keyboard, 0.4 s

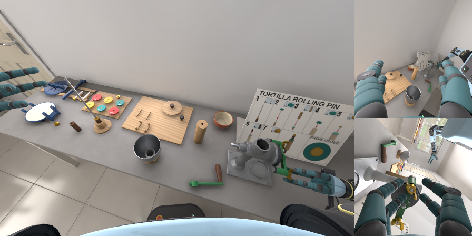R 407 490 122, -96 -1 28, -9 -94 -34, 34, tips 19 -25 131, 19 25 130, -19 22 131, -19 -22 131. L -370 211 262, 91 7 40, 40 -26 -88, 112, tips 19 66 131, 19 -66 131, -19 -66 131, -19 66 131. Base. Camera 1442, 0 79 61, 100 0 0

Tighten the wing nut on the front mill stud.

R> d1 f2 w3 i19 l6 x4 thumb 0 1 0 index 0 -1 0
